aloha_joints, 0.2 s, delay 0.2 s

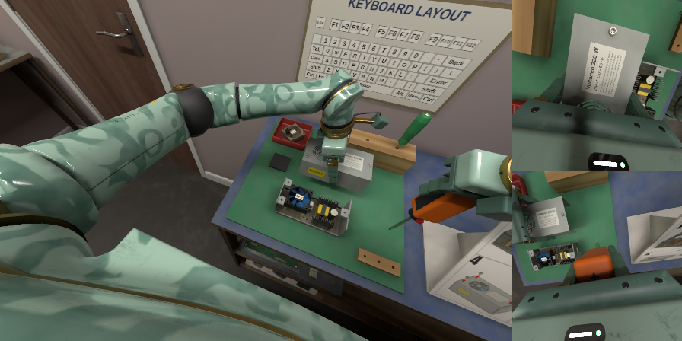R joints 108 59 -91 138 112 -104 109, 406 -212 1048, 34 3 -94, 5 -100 -1, 42. L joints 79 8 -79 76 -130 92 -52, 514 -55 915, 0 -31 -95, -100 -1 0, 88. Torso joints 323. Base. Camera 138 27 1347, 52 22 -83, 39 -92 0
[1.379, 0.145, -1.377, 1.320, -2.264, 1.599, -0.914, 0.80, 1.878, 1.027, -1.595, 2.403, 1.955, -1.809, 1.907, 0.38, 0.323, 0.000, 0.000, 0.000]

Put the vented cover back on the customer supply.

[1.395, 0.280, -1.379, 1.719, -2.301, 1.682, -0.693, 0.71, 1.879, 1.027, -1.595, 2.404, 1.957, -1.810, 1.908, 0.29, 0.324, 0.000, 0.000, 0.000]
